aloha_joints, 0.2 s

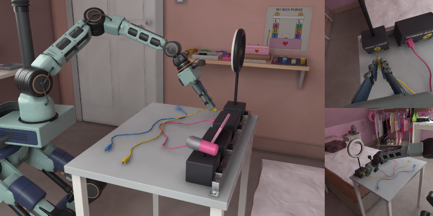R joints -66 52 -59 86 40 32 10, 680 255 54, 59 -7 -80, -12 -99 0, 12. Torso joints 124. Base. Camera 799 -1041 488, -23 92 -33, 97 24 0
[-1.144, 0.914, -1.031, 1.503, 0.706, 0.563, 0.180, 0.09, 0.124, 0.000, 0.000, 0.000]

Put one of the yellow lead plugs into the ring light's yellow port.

[-1.141, 0.930, -1.041, 1.483, 0.703, 0.580, 0.207, 0.00, 0.124, 0.000, 0.000, 0.000]
